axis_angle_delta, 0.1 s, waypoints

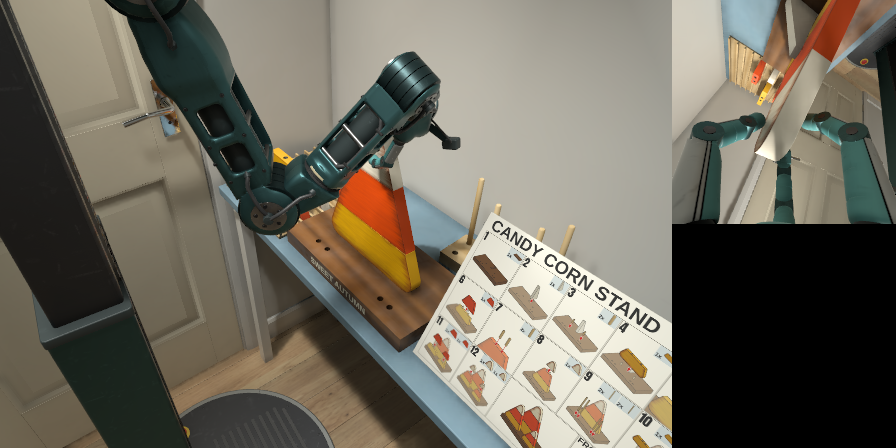R 400 12 332, -6 64 -77, -100 -10 -1, 47, tips 0 -34 152, 27 15 153, -26 15 152. Base. Camera -55 -629 780, 39 67 -63, 86 -51 -2

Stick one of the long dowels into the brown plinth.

position: 0.2 0.0 2.8; rotation: -0.01 -0.81 0.58 0.9; gripper: 4.5; thumb: 0.0 0.3 0.0; index: 0.1 0.1 0.0; middle: -0.1 0.0 0.0
base: 0.0 0.0 0.0
